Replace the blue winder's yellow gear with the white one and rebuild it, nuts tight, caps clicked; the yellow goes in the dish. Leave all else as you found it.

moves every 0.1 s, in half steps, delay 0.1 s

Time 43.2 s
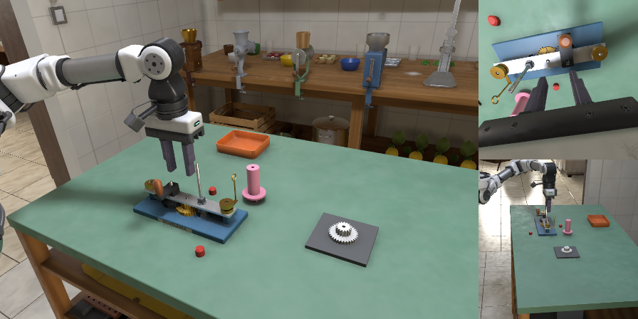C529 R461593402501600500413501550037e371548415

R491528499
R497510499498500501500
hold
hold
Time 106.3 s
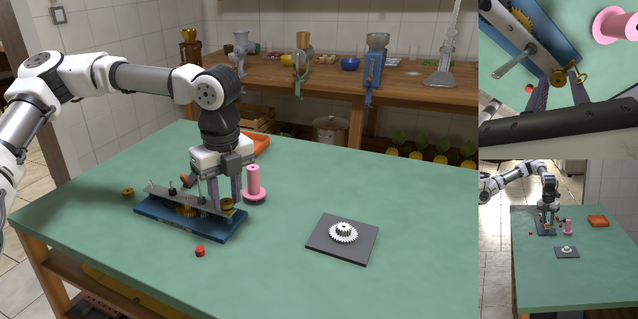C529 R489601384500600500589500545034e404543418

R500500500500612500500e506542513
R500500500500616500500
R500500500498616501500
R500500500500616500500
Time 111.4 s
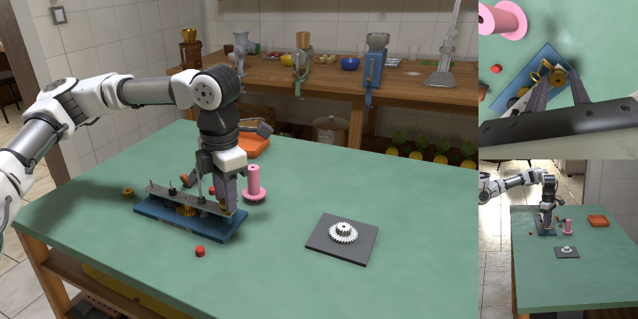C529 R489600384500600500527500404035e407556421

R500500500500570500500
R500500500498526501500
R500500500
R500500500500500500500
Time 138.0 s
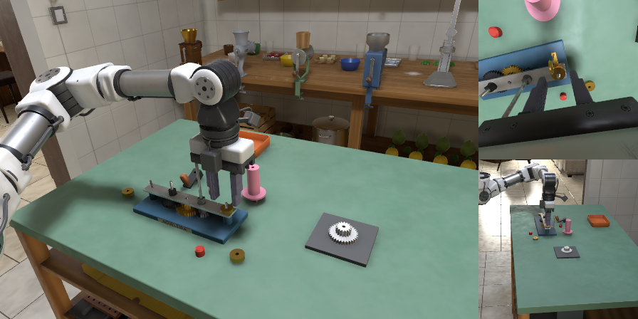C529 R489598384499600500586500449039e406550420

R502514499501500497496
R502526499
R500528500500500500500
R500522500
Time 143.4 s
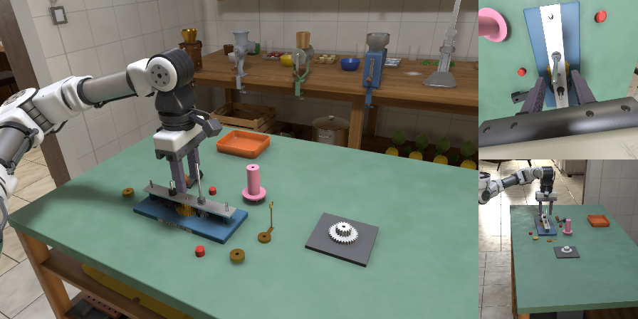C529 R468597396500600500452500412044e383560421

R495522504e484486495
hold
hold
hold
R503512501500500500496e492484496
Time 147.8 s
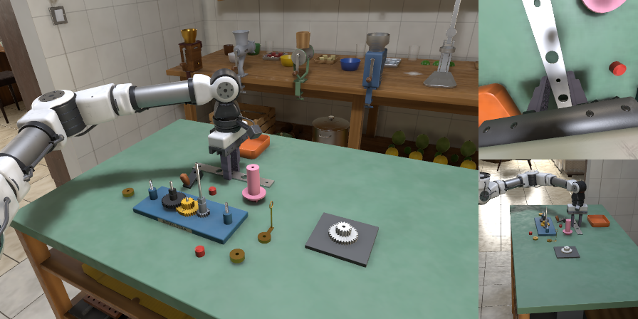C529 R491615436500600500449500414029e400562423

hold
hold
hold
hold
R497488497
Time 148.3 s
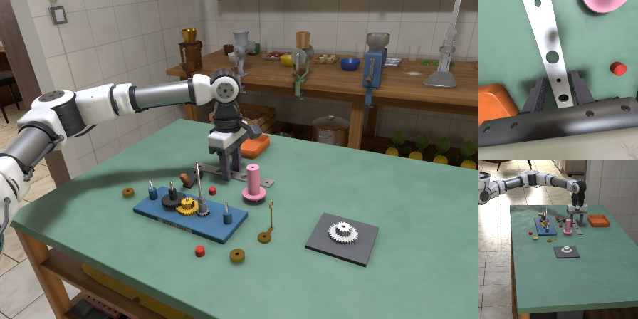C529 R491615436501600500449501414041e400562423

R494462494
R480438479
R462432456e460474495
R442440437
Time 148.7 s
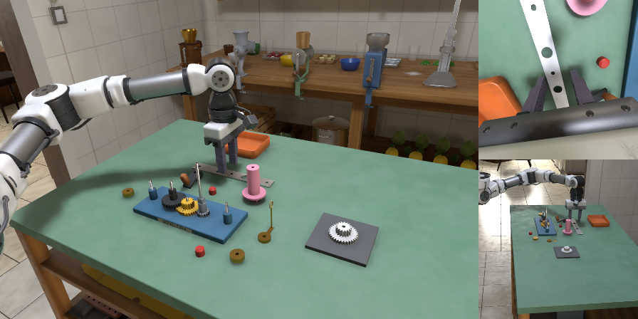C529 R486604431500600501449501414041e396557422

R435452427
R431458422
R428460421
R427472422
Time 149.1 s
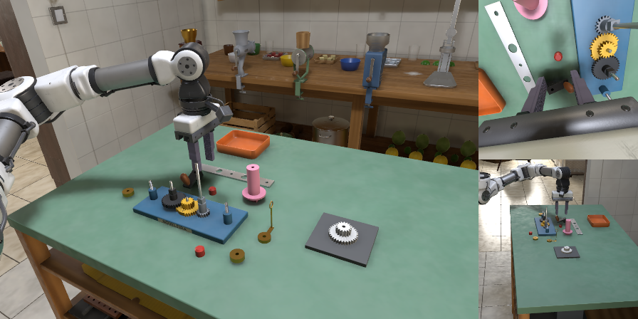C529 R472595415501600501449501414041e382553419

R428490421
R441512434
R465536459
R485538482
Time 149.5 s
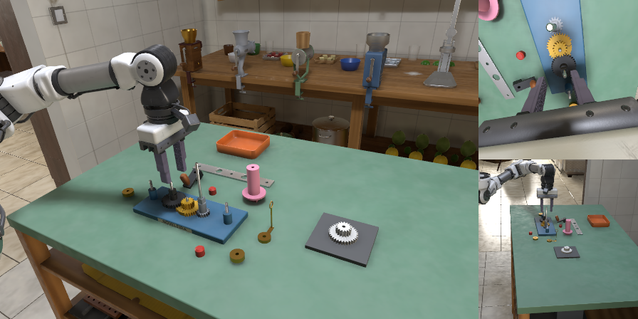C529 R460597402500600501449501414041e371553416

R496522495
hold
hold
R500516500500500500485
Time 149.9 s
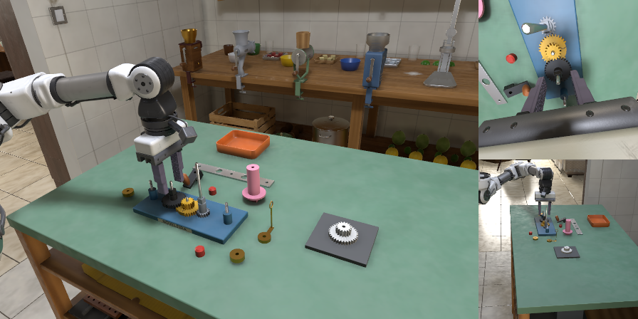C529 R459599402500600500449500414041e370554416

R500532500
R498534501
R498526501
R500514500
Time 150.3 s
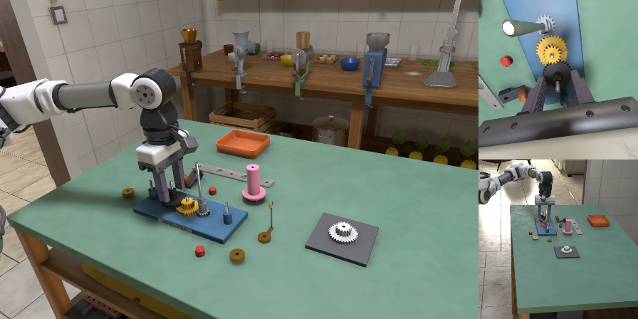C529 R459606402500600500449500414027e370557417

hold
hold
R500500500
hold
hold
R500500500500502500473
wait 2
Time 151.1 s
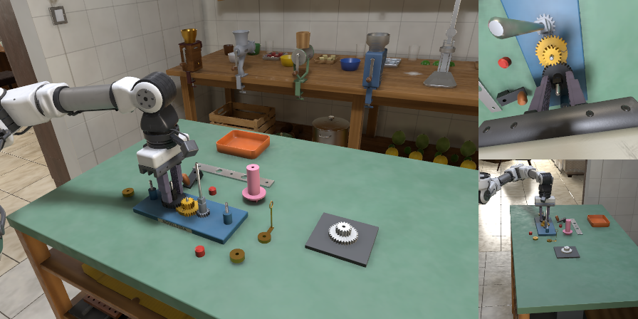C529 R459606402500600500449500414026e370558417

hold
hold
hold
hold
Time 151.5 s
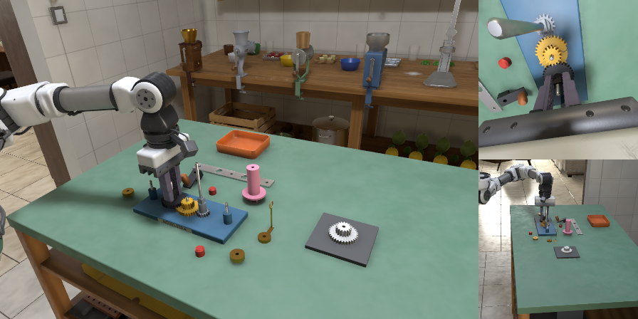C529 R459606402500600500449500414016e370558417

hold
R500490500
R500472500
R500444500
R500414500e502442487
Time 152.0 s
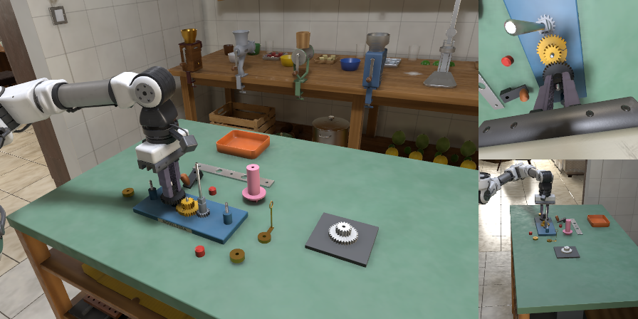C529 R459600402500600500449500414016e370555416

R493416517e493434479
R486448545e479462482
R476492572498498501500
R469524589
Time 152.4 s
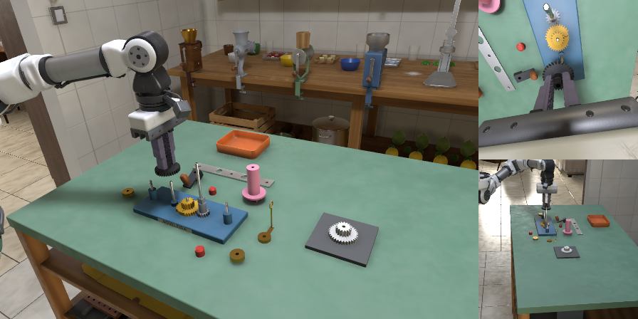C529 R457589410500600500449500414016e367547413

R469546593
R470558591
R474570579
R479578562
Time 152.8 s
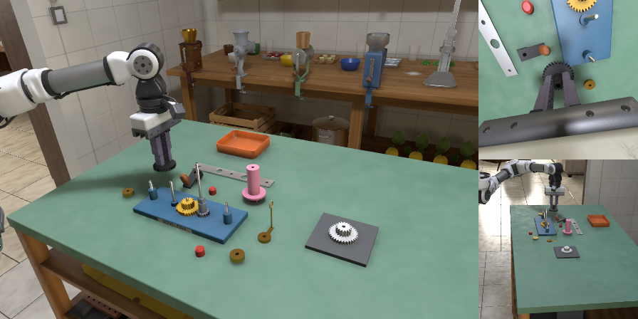C529 R451600429500600499449499414016e362556413

R486572541
R494554519
R499530504
R499512498500498500500
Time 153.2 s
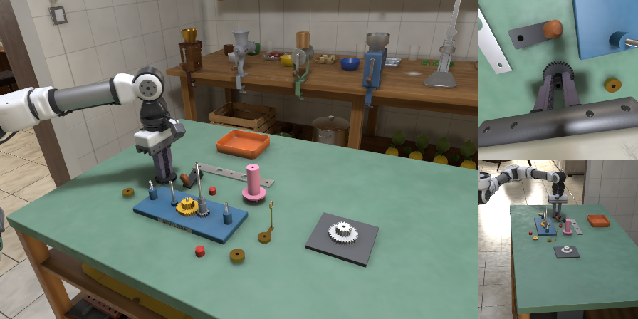C529 R449612434500600500449500414016e360562414

hold
hold
R500504500500500500523
hold
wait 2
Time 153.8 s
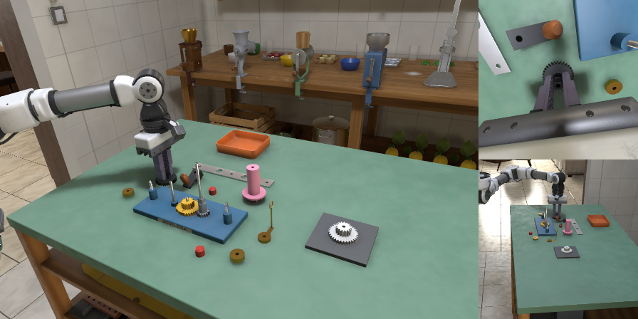C529 R449612434500600500450500414017e360562414

hold
hold
R502494499
R501474497
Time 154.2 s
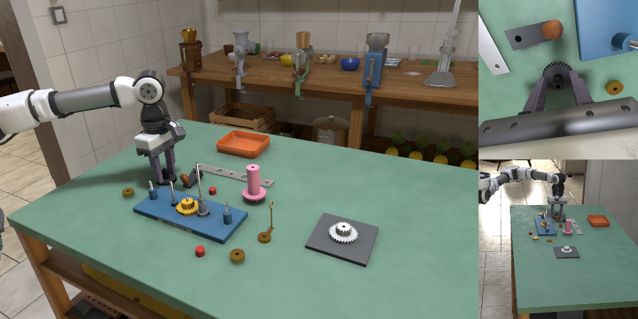C529 R449612434500600500450500414039e360562414

R505450490499500498500
R517438464496500493500
R532436438494500489500
R541444422493502486500
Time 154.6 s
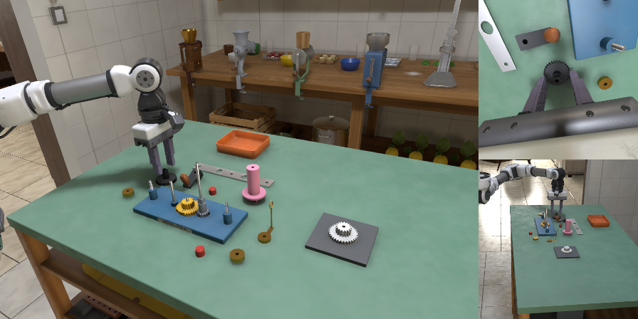C529 R451602429503600498450500413039e361557413

R544454413490502484500
R547464410490500484500
R549476409490500484500
R545508415490502484500
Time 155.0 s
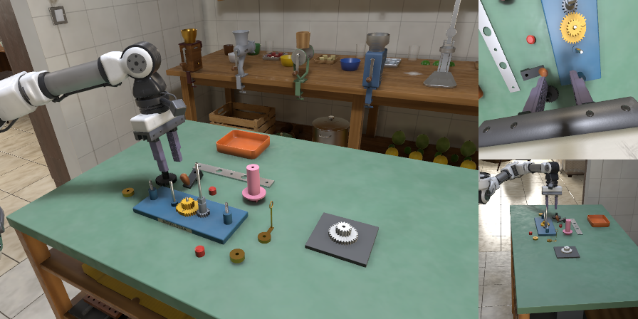C529 R461593411514599492450501414039e364555414

R538540426491502486500
R525552451492500490500
R512548475
R505528490
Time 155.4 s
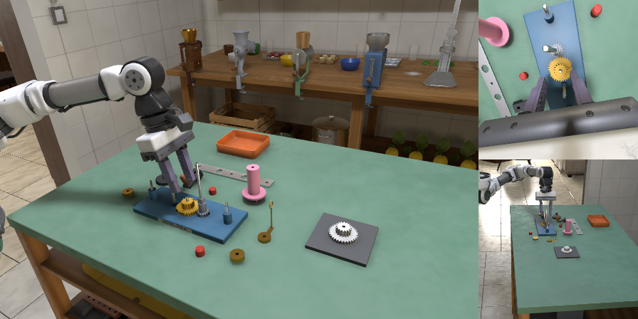C529 R467600397522597487449500414039e365562416

R501510497
hold
hold
R499514503500500500496
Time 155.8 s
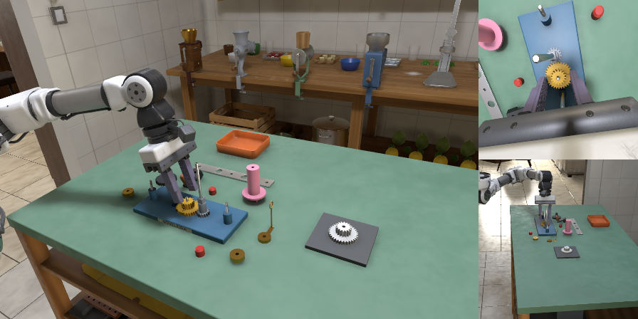C529 R468603397522597487449500414039e366562416

R499526503
R499528503
R500520500
R500512500
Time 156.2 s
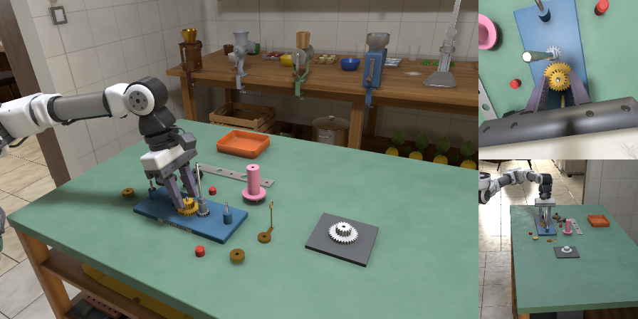C529 R467608397522597487449500414035e365565416

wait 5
R500500500500500500465
hold
hold
hold
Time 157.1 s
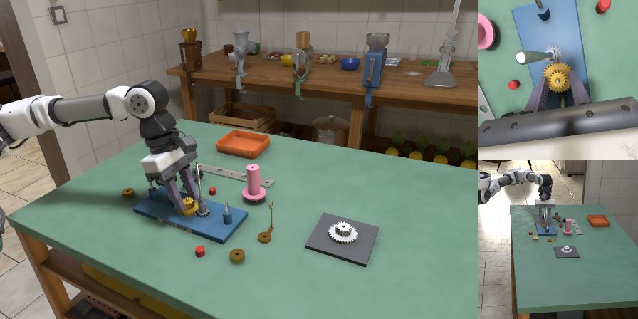C529 R467608397522597487449500414035e365565416

hold
hold
R500490500
R500474500
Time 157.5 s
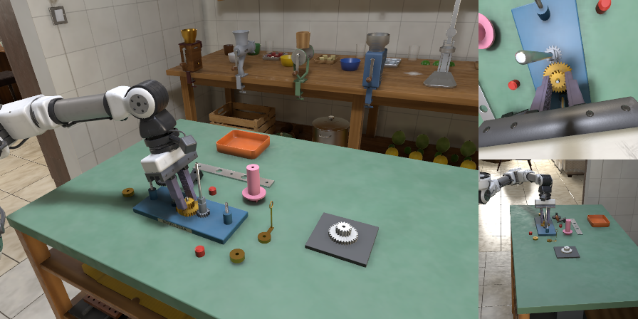C529 R467608397522597487449500414023e365565416

R501450502
R501426504
R510430524500490500500
R525462559500472500500
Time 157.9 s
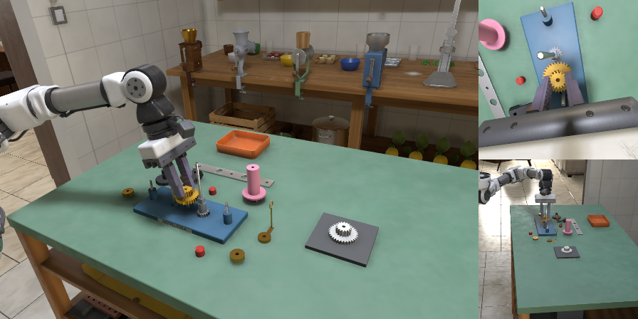C529 R468596398522597487450500414023e367558416

R538492586500460500500
R542504598502454499500
R542506598502454499500
R541506600502454499500
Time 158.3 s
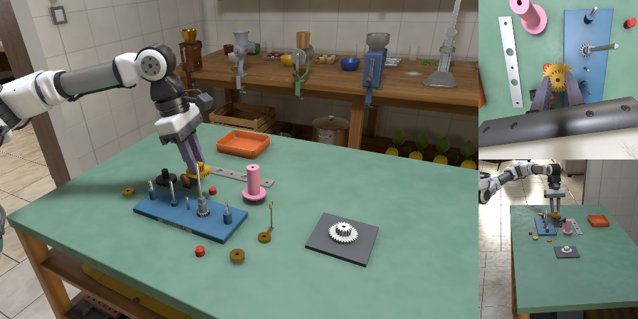C529 R476594416525597494477500403023e372554417

R541508600502454499500
R541508600502454499500
R541506600502454499500
R541506600502454499500
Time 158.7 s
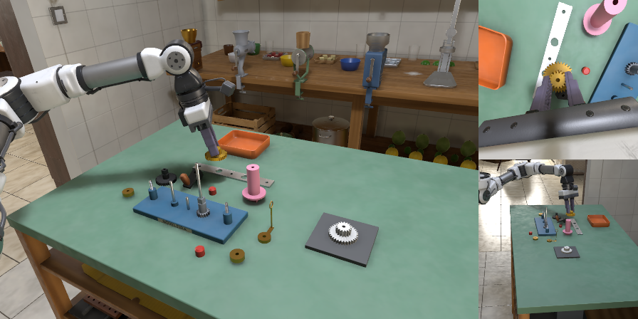C529 R484595437526597502510500400023e382552419

R540506598502454499500
R540506598502454499500
R540506598502454499500
R538510599502454499500
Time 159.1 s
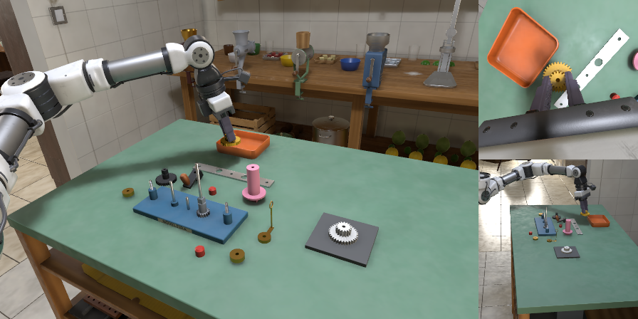C529 R493596457524597510542499409023e396551421

R532518582502460499500
R523528555503474501500
R512526530503486501500
R504516511
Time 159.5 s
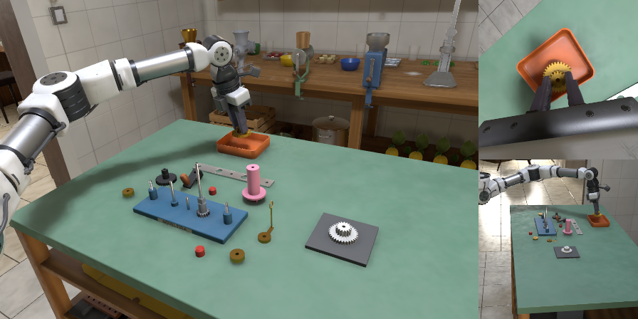C529 R499600472520597516562500422023e408553421

hold
hold
hold
R500516500
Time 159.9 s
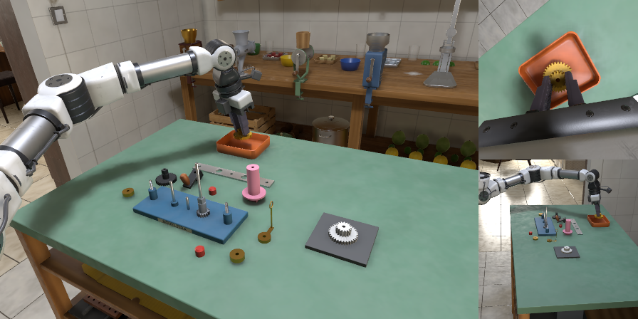C529 R499601473520597517563501423023e408554421

R500532500
R501538502
R501532502
R500524500
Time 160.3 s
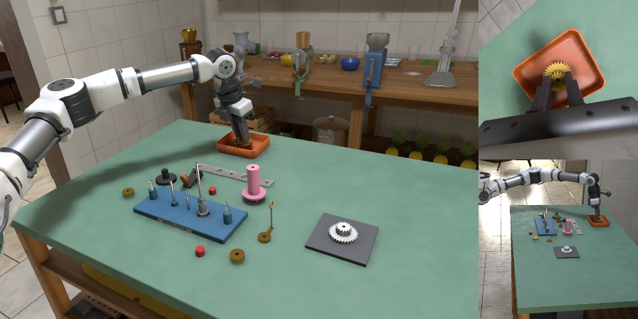C529 R500608473520597517563501423023e407557422

R498518501
R498510501
R500504500
hold
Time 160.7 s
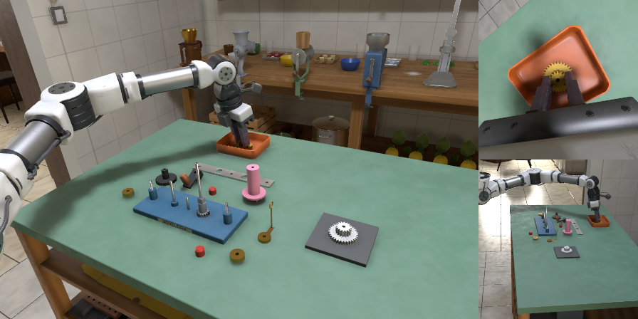C529 R499611473520597517563500423023e407558422

hold
R500502500500500500516
hold
hold
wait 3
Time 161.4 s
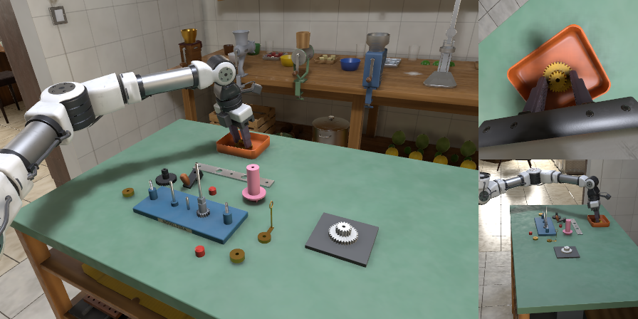C529 R499611473520597517563500423039e407558422

R502484499
R502460499
R509442482498506501500
R520440453497516503500
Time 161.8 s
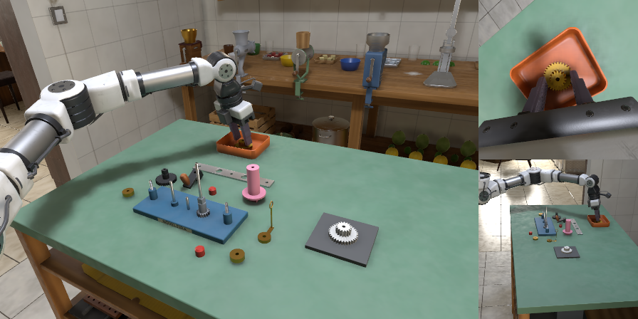C529 R500607473520597517563500423039e407556422

R532454428497526503500
R541476410498530505500
R545492402496532506500e523502499
R545498402496534508500e528502497
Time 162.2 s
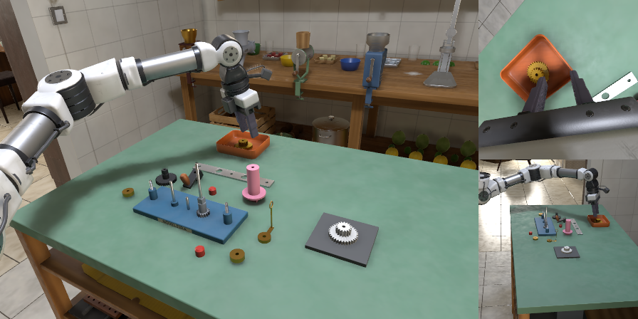C529 R507598457519597511547501412039e411552420

R543500403496534508500
R544498400496534508500
R544496400496534508500
R543496403498534507500
